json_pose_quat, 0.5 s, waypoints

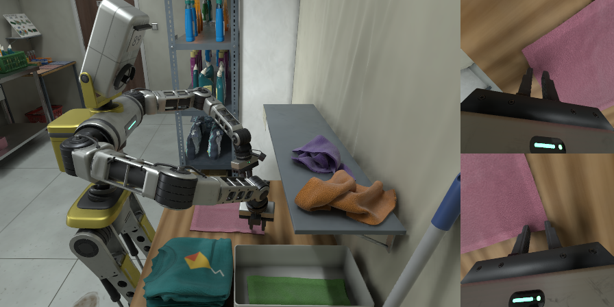R 527 -98 863, 6 33 -94, 99 -16 1, 30. L 501 151 872, 13 -13 -98, -71 -70 -1, 19. Base. Camera 462 -931 1559, -3 89 -45, 100 3 -1
{"right": {"position": [0.527, -0.098, 0.863], "rotation": [0.106, -0.749, -0.641, -0.129], "gripper": 0.030}, "left": {"position": [0.501, 0.151, 0.872], "rotation": [0.033, 0.918, -0.386, 0.086], "gripper": 0.019}, "base": [0.000, 0.000, 0.000]}

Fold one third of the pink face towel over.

{"right": {"position": [0.527, -0.097, 0.866], "rotation": [0.083, -0.729, -0.673, -0.093]}, "left": {"position": [0.512, 0.143, 0.870], "rotation": [0.020, 0.833, -0.551, 0.036], "gripper": 0.023}}
